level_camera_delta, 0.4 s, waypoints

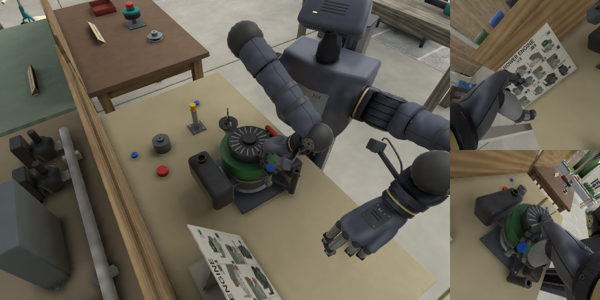R 114 682 505, -1 100 0, -73 -1 68, 20, tips 15 29 124, 23 65 125, 6 64 124, -10 43 56, -22 42 51. L 227 566 223, 0 100 0, 91 0 42, 58, tips 15 -10 125, 24 -83 126, 6 -83 125, -10 -40 66, -22 -39 60. Base. Camera 1639, -3 76 65, 100 4 0

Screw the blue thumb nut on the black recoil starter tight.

R499500500500500499509t499495500i500504500m500505500r500500499l501499501 L499501500501499500500t500500500i500500500m500499500r500500500l500500500 B500500500
